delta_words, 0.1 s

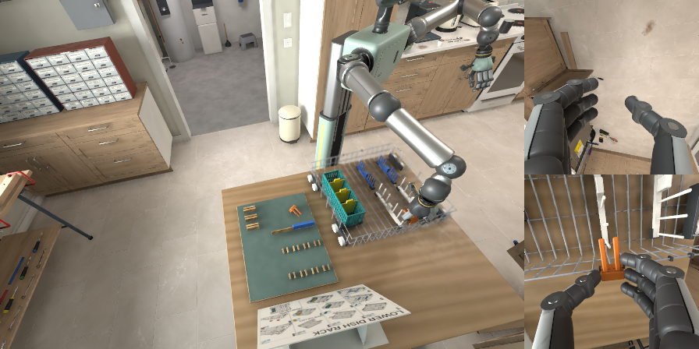R 529 876 488, 12 99 10, 97 -14 20, 28, tips 0 -22 145, 23 20 146, 0 24 147, -23 19 147. L 1050 713 1151, 19 96 -21, 1 21 98, 35, tips 0 27 145, 23 -26 146, 0 -26 146, -23 -26 147. Base. Camera 1014, -7 75 66, 100 10 0

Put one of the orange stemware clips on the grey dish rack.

R right 3 down 2 away 1 tipnear 1 tipleft 4 close 15t500503499i500499500m500493498r500500500 L right 0 tipaway 0 open 1t500500500i500500500m500500500r500500500 B500500500
